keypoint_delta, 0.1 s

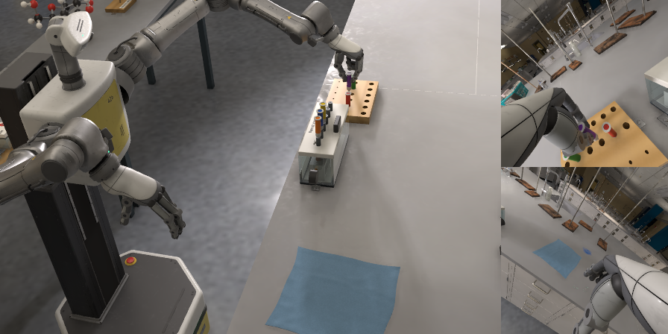R -289 880 973, 0 100 0, 96 0 -29, 104, tips 9 -10 133, 25 112 135, 7 113 135, -11 113 131. L 223 1071 1809, 0 100 0, -96 1 29, 1, tips 16 -37 133, 18 -61 135, 7 -47 75, -11 -44 66. Base. Camera 1184, -6 61 79, 100 9 0

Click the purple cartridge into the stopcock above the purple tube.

R500500500500500500500500500 L493449481504500500495500503t505464483i507535480m500500497r500499497 B500500500
